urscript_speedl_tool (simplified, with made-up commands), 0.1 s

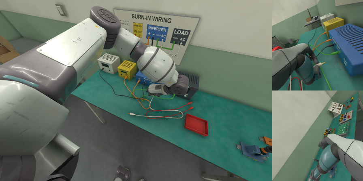R 590 321 -98, -2 19 98, 99 13 -1, 119, tips 21 -14 152, 30 130 154, 6 130 155. L 135 570 420, 4 98 18, 97 1 -25, 0, tips 25 -45 133, 28 -71 136, 9 -56 78. Base. Head 26 51. Camera 624, 0 77 63, 100 0 0

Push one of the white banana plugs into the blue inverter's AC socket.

right: speedl(in_tool([0.000, 0.000, 0.000, 0.00, 0.00, 0.00]), a=5)
right: rq_move(0)
right: set_thumb([0.000, 0.000, 0.000])
right: set_index([0.000, 0.000, 0.000])
right: set_middle([0.000, 0.000, 0.000])
left: speedl(in_tool([0.030, 0.023, 0.024, -0.05, 0.01, 0.29]), a=5)
left: rq_move(255)
left: set_thumb([0.000, 0.000, 0.000])
left: set_index([0.000, 0.000, 0.000])
left: set_middle([0.000, 0.000, 0.000])
set_base([0.000, 0.000, 0.00])
set_head([0.00, 0.00])
